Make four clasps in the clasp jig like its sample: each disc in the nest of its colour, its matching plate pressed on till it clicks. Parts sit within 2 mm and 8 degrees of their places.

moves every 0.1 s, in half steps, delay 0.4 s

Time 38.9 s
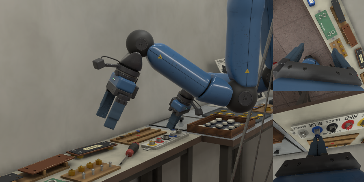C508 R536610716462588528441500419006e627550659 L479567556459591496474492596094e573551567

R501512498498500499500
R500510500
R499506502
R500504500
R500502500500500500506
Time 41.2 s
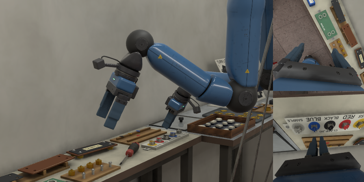C508 R529609716457588518461500408012e621550662 L479567556459591496474492596094e573551567

R462496502502466501500
R460496501500464500500
R460498501499464502500
R462500502499466502500
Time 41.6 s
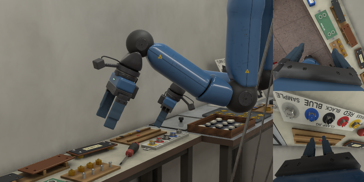C508 R520608716453588506486500401026e614551667 L479567556459591496474492596094e573551567

R462500502500466503500
R462502502502464501500
R462502502500464500500
R463504500499466502500
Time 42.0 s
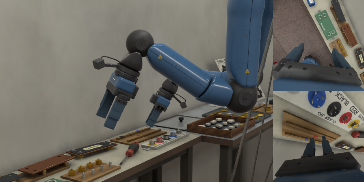C508 R512608717452588493513500401026e604550674 L479567556459591496474492596094e573551567

R465506502499466502500
R465508502500464500500
R465508502500466500500
R470510501499470502500
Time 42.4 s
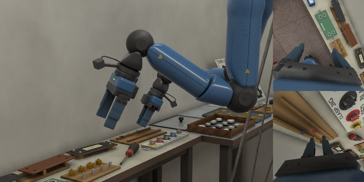C508 R503608717455587480540500408026e594547682 L479567556459591496474492596094e573551567

R476510501499474502500
R480510502502484501500
R486510501502492501500
R493508502500496500500
